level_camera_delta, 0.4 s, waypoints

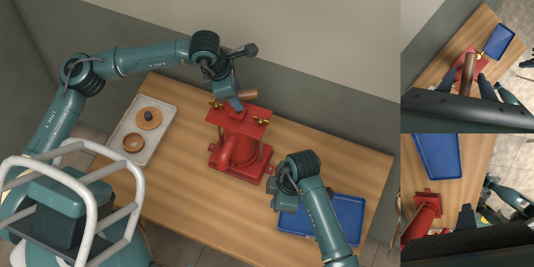R 67 1325 567, -24 97 2, -10 -1 -100, 0. L -13 1201 798, 30 95 2, 6 0 -100, 50. Base. Camera 1532, -7 86 50, 100 9 0

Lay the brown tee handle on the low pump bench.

R501500500 L500500500500500500460 B500500500
